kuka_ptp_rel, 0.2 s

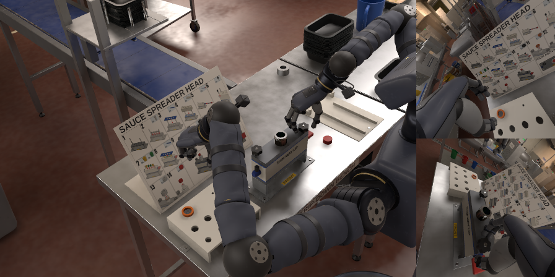R joints 122 39 -94 130 94 -59 46, 373 -20 163, 0 -1 -100, 63 78 0, 41, tips 15 19 124, 24 74 125, 6 74 125, -9 40 66, -21 39 60. L joints 147 72 -113 115 92 -86 45, 462 339 248, 0 0 -100, -100 -8 0, 44, tips 15 -17 124, 24 -76 125, 6 -76 125, -10 -40 66, -22 -39 59. Torso joints 624. Base. Camera -195 908 1070, 55 -51 -66, -73 -68 -9

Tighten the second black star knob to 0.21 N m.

R: PTP_REL {A1 -9.47, A2 1.22, A3 7.66, A4 -4.96, A5 9.54, A6 -1.60, A7 -27.07}
R: GRIP(40.9)
L: PTP_REL {A1 0.03, A2 -0.28, A3 0.06, A4 -0.24, A5 0.15, A6 -0.07, A7 -0.01}
L: GRIP(44.6)
SET_torso({t1 -1.5})
